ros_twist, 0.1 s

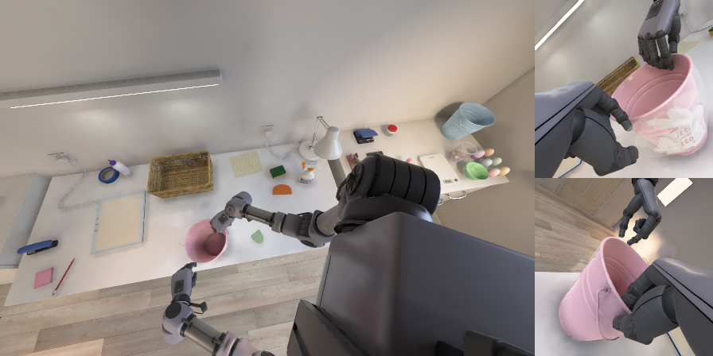R 444 -113 913, 26 10 -96, 36 91 19, 0, tips 15 40 124, 21 52 125, 5 52 125, -11 53 122, -31 61 109. L 469 95 935, 17 -24 -96, -57 77 -29, 10, tips 15 -29 124, 22 -64 126, 5 -44 74, -11 -40 66, -27 -38 60. Base. Camera 182 -57 1819, 15 -39 -91, -93 -36 0

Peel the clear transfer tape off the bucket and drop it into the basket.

right_twist: {linear: {x: 0.000, y: 0.000, z: 0.000}, angular: {x: 0.00, y: 0.00, z: 0.00}}
right_gripper: {position: 0.000}
right_thumb: {thumb_x: 0.000, thumb_y: 0.000, thumb_z: 0.000}
right_index: {index_x: 0.000, index_y: -0.002, index_z: -0.010}
right_middle: {middle_x: 0.000, middle_y: 0.000, middle_z: 0.000}
right_ring: {ring_x: 0.000, ring_y: -0.015, ring_z: -0.007}
right_little: {little_x: 0.000, little_y: 0.000, little_z: 0.000}
left_twist: {linear: {x: 0.000, y: 0.000, z: 0.000}, angular: {x: 0.00, y: 0.00, z: 0.00}}
left_gripper: {position: 0.011}
left_thumb: {thumb_x: 0.000, thumb_y: 0.000, thumb_z: 0.000}
left_index: {index_x: 0.000, index_y: 0.000, index_z: 0.000}
left_middle: {middle_x: 0.000, middle_y: 0.000, middle_z: 0.000}
left_ring: {ring_x: 0.000, ring_y: 0.000, ring_z: 0.000}
left_little: {little_x: 0.000, little_y: 0.000, little_z: 0.000}
cmd_vel: {linear: {x: 0.000, y: 0.000}, angular: {z: 0.00}}
